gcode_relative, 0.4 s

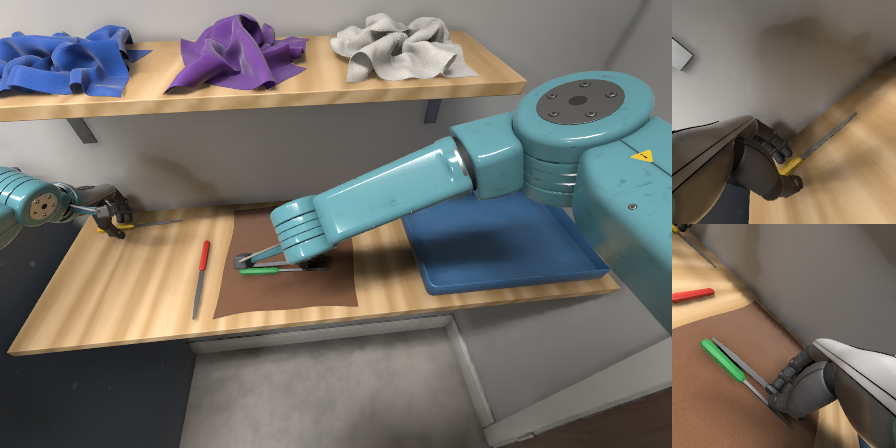R 515 13 22, 0 0 -100, 100 -1 0, 7, tips 15 33 125, 20 55 125, 4 55 125. L 647 389 16, 6 1 -100, -99 -10 -6, 29, tips 15 -25 125, 21 -69 126, 4 -69 125. Base. Camera 166 -9 491, 67 -8 -74, -12 -99 0

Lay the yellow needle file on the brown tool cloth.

T1 G91 G1 X0.0 Y0.0 Z0.0 A0.0 B0.0 C0.0 S0.0
T1 M100 (thumb) -0.7 -11.0 4.2
T1 M100 (index) 0.5 7.4 3.7
T1 M100 (middle) -0.6 4.7 1.9
T2 G91 G1 X0.0 Y0.0 Z0.0 A0.0 B0.0 C0.0 S20.3
T2 M100 (thumb) -0.9 -6.2 -0.2
T2 M100 (index) 0.0 7.1 0.0
T2 M100 (middle) 0.0 5.1 0.0
